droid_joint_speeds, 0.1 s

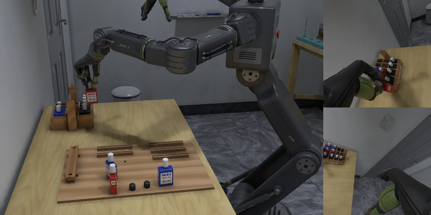R joints 116 10 -80 100 -99 100 -92, 424 52 386, 0 0 -100, 100 0 0, 96, tips 15 -12 123, 21 106 124, 4 106 125, -13 107 122, -28 104 102. L joints 70 71 -65 89 84 -57 1, 547 406 184, 2 -2 -100, -96 26 -3, 7, tips 15 -34 125, 24 -56 125, 7 -57 126, -10 -43 56, -22 -42 51. Torso joints 427. Base. Camera -165 1526 611, 33 -87 -37, -93 -36 0

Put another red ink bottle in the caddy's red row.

[0.01, 0.00, 0.01, 0.00, 0.01, 0.01, 0.00, 0.00, 0.000, 0.000, 0.000, 0.000, 0.000, 0.000, 0.000, 0.000, 0.000, 0.000, 0.000, 0.000, 0.000, 0.000, 0.000, 0.34, -0.72, -0.13, -0.76, -0.19, -0.10, 0.01, 1.00, 0.000, 0.000, 0.000, 0.000, 0.000, 0.000, 0.000, 0.000, 0.000, 0.000, 0.000, 0.000, 0.000, 0.000, 0.000, -0.003, 0.000, 0.000, 0.00]
